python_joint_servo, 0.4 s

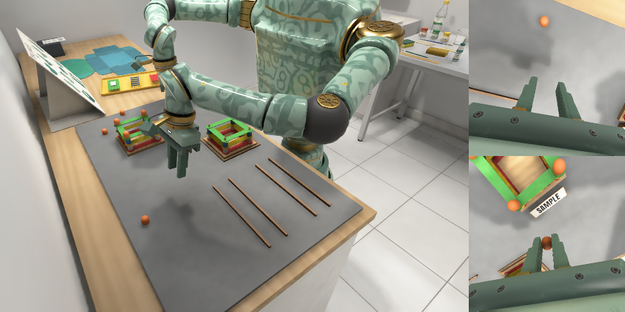R joints 106 40 -97 110 -119 104 60, 466 -162 117, 0 -1 -100, -39 -92 1, 17. L joints 90 23 -79 86 105 -111 -80, 585 104 98, 22 1 -98, 7 -100 1, 33. Torso joints 281. Base. Camera 760 611 550, -44 -64 -63, -82 58 -2
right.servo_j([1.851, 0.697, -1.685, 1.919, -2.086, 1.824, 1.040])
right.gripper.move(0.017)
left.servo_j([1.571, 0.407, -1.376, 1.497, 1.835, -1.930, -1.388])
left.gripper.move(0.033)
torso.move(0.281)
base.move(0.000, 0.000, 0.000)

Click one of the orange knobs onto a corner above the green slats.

right.servo_j([1.799, 0.481, -1.626, 2.002, -2.122, 1.840, 1.337])
right.gripper.move(0.008)
left.servo_j([1.529, 0.301, -1.305, 1.124, 1.571, -1.732, -1.708])
